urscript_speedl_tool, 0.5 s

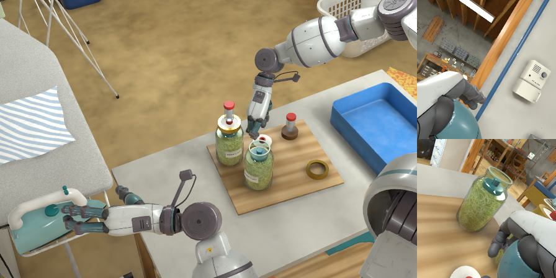R 125 1407 1348, -1 100 -3, -47 -3 -88, 20, tips 24 30 133, 25 86 135, 8 54 93. L -291 1009 758, -73 32 61, 69 31 66, 119, tips 21 14 152, 30 -130 154, 6 -130 154. Base. Camera 1481, -3 73 68, 100 4 0

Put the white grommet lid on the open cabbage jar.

speedl(in_tool([0.000, 0.001, 0.014, 0.00, 0.00, 0.02]), a=5) # right
rq_move(211) # right
set_thumb([0.000, 0.000, 0.000]) # right
set_index([0.000, 0.000, 0.000]) # right
set_middle([0.000, 0.000, 0.000]) # right
speedl(in_tool([0.000, 0.000, 0.000, 0.00, 0.00, 0.00]), a=5) # left
rq_move(0) # left
set_thumb([0.000, 0.000, 0.000]) # left
set_index([0.000, 0.000, 0.000]) # left
set_middle([0.000, 0.000, 0.000]) # left
set_base([0.000, 0.000, 0.000])
